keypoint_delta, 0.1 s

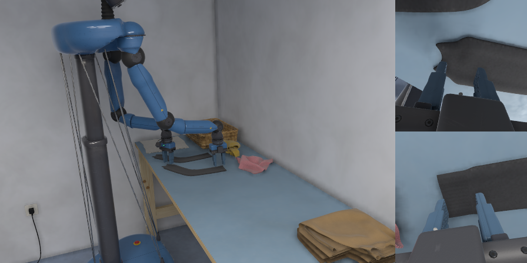R 91 747 1913, 3 100 1, -96 4 -27, 42. L -215 747 1988, 0 100 0, 75 1 -66, 42. Base. Camera 788, -1 28 96, 100 5 0

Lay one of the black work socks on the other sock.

R501512499496501498496500499 L498512501501500501501501501 B500500500
